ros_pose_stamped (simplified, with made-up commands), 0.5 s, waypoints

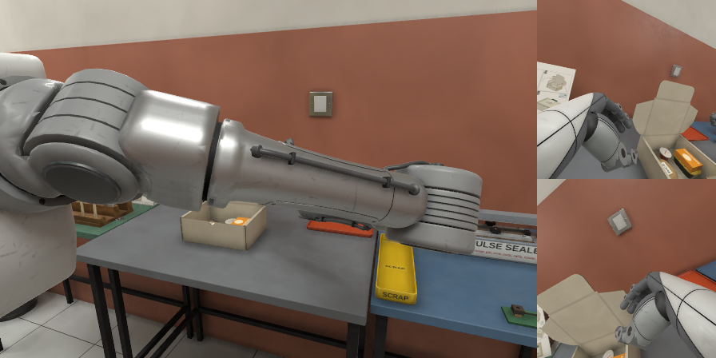R 701 -197 1003, 26 87 -42, 96 -28 2, 30, tips 15 27 134, 24 73 136, 6 74 135, -11 74 131. L 643 216 992, 20 -78 -59, -97 -6 -24, 37, tips 14 -25 134, 25 -77 135, 6 -79 134, -11 -77 131. Base. Camera -153 -503 1265, 90 34 -28, 35 -94 -2
right_pose: {position: {x: 0.7008, y: -0.1965, z: 1.0032}, orientation: {x: -0.671, y: -0.511, z: -0.435, w: 0.316}}
right_gripper: {position: 0.0305}
right_thumb: {thumb_x: 0.0147, thumb_y: 0.0269, thumb_z: 0.1339}
right_index: {index_x: 0.0245, index_y: 0.0726, index_z: 0.1357}
right_middle: {middle_x: 0.0063, middle_y: 0.0745, middle_z: 0.1347}
right_ring: {ring_x: -0.0111, ring_y: 0.0743, ring_z: 0.1314}
left_pose: {position: {x: 0.6426, y: 0.2163, z: 0.9924}, orientation: {x: 0.613, y: -0.649, z: 0.394, w: 0.218}}
left_gripper: {position: 0.0365}
left_thumb: {thumb_x: 0.0145, thumb_y: -0.0253, thumb_z: 0.1337}
left_index: {index_x: 0.0246, index_y: -0.0774, index_z: 0.1347}
left_middle: {middle_x: 0.0063, middle_y: -0.0787, middle_z: 0.1345}
left_ring: {ring_x: -0.0114, ring_y: -0.0766, ring_z: 0.1309}
base: {forward: 0.0000, left: 0.0000, turn_left: 0.000}

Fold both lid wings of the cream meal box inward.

right_pose: {position: {x: 0.7605, y: -0.2248, z: 1.0101}, orientation: {x: -0.660, y: -0.471, z: -0.475, w: 0.342}}
right_gripper: {position: 0.0302}
right_thumb: {thumb_x: 0.0147, thumb_y: 0.0271, thumb_z: 0.1344}
right_index: {index_x: 0.0245, index_y: 0.0740, index_z: 0.1356}
right_middle: {middle_x: 0.0063, middle_y: 0.0742, middle_z: 0.1356}
right_ring: {ring_x: -0.0111, ring_y: 0.0748, ring_z: 0.1314}
left_pose: {position: {x: 0.6977, y: 0.1862, z: 1.0068}, orientation: {x: 0.660, y: -0.501, z: 0.468, w: 0.309}}
left_gripper: {position: 0.0164}
left_thumb: {thumb_x: 0.0149, thumb_y: -0.0354, thumb_z: 0.1320}
left_index: {index_x: 0.0241, index_y: -0.0712, index_z: 0.1341}
left_middle: {middle_x: 0.0063, middle_y: -0.0724, middle_z: 0.1348}
left_ring: {ring_x: -0.0114, ring_y: -0.0743, ring_z: 0.1310}
base: {forward: 0.0000, left: -0.0001, turn_left: -0.001}
